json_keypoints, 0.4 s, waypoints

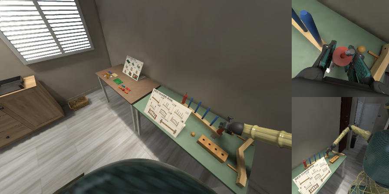R 769 -443 133, 60 -12 -79, -19 -98 1, 32. Base. Camera 128 28 884, 69 26 -68, 35 -94 0
{"arm": {"points": [697.1, -428.3, 228.4, 773.7, -417.0, 133.1, 764.0, -468.4, 133.5]}, "base": [0.0, 0.0, 0.000]}

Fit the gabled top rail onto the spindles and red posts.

{"arm": {"points": [696.9, -428.3, 227.9, 776.1, -404.1, 132.5, 761.5, -481.2, 133.1]}, "base": [-0.1, 0.0, 0.000]}
